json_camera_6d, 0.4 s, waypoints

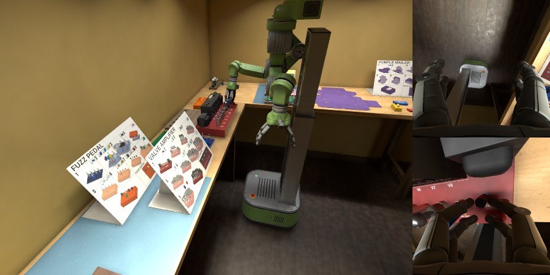R 176 -275 1647, -13 92 36, 40 -28 87, 24, tips 18 -20 146, 18 20 146, -18 14 145, -18 -15 145. L 304 19 952, 4 86 51, -98 -6 18, 126, tips 18 74 147, 18 -74 147, -18 -74 147, -18 74 147. Base. Camera 722, -4 -86 -51
{"right": {"position": [0.176, -0.275, 1.647], "rotation": [-0.906, -0.260, 0.335, 0.403, -0.283, 0.870], "gripper": 0.024, "thumb": [0.018, -0.020, 0.146], "index": [0.018, 0.020, 0.146], "middle": [-0.018, 0.014, 0.145], "ring": [-0.018, -0.015, 0.145]}, "left": {"position": [0.304, 0.019, 0.952], "rotation": [-0.186, 0.512, -0.838, -0.982, -0.060, 0.181], "gripper": 0.126, "thumb": [0.018, 0.074, 0.147], "index": [0.018, -0.074, 0.147], "middle": [-0.018, -0.074, 0.147], "ring": [-0.018, 0.074, 0.147]}, "base": [0.000, 0.000, 0.000]}

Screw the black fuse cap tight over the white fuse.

{"right": {"position": [0.176, -0.276, 1.649], "rotation": [-0.952, -0.189, 0.240, 0.289, -0.304, 0.908], "gripper": 0.025, "thumb": [0.018, -0.020, 0.147], "index": [0.018, 0.021, 0.147], "middle": [-0.018, 0.021, 0.146], "ring": [-0.018, -0.021, 0.146]}, "left": {"position": [0.304, 0.019, 0.952], "rotation": [-0.186, 0.512, -0.838, -0.982, -0.060, 0.181], "gripper": 0.126, "thumb": [0.018, 0.074, 0.147], "index": [0.018, -0.074, 0.147], "middle": [-0.018, -0.074, 0.147], "ring": [-0.018, 0.074, 0.147]}, "base": [0.000, 0.000, 0.000]}
